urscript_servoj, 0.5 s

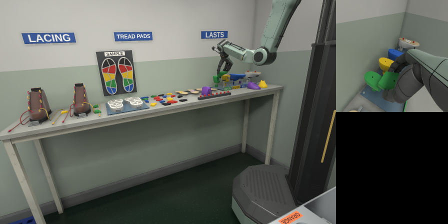R joints 41 11 101 -34 -85 90, 434 -457 970, 35 -24 -90, -61 -79 -2, 54, tips 19 17 149, 31 89 150, 9 92 150, -13 51 68. Torso joints 761. Base. Camera 292 1084 1111, 38 -87 -31, -92 -38 -7
servoj([0.7180, 0.1875, 1.7556, -0.6005, -1.4854, 1.5702])
rq_move(135)
set_thumb([0.019, 0.017, 0.149])
set_index([0.031, 0.089, 0.150])
set_middle([0.009, 0.092, 0.150])
set_ring([-0.013, 0.051, 0.068])
set_torso([0.761])
set_base([0.000, 0.000, 0.0000])

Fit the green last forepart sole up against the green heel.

servoj([0.7251, 0.1850, 1.7190, -0.5913, -1.4439, 1.5944])
rq_move(168)
set_thumb([0.023, 0.057, 0.139])
set_index([0.029, 0.069, 0.146])
set_middle([0.008, 0.073, 0.144])
set_base([0.000, 0.000, -0.0004])
